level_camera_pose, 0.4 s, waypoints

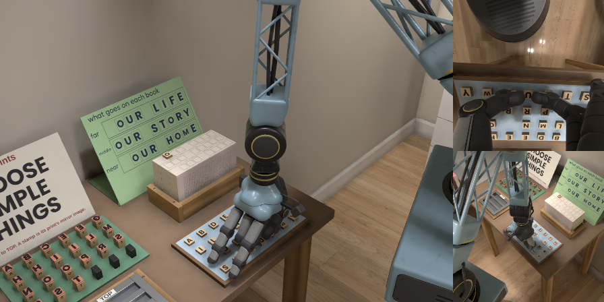R 62 809 839, -2 100 -2, -71 -2 -71, 10, tips 0 -18 156, 30 119 162, 0 15 160, -30 121 160. Camera 1608, -1 56 83, 100 2 0
R516702460498600498429498429010t500500500i500500500m500500500r500500500

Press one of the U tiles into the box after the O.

R516703460498600498429497429007t500500502i500492506m500497499r500492506
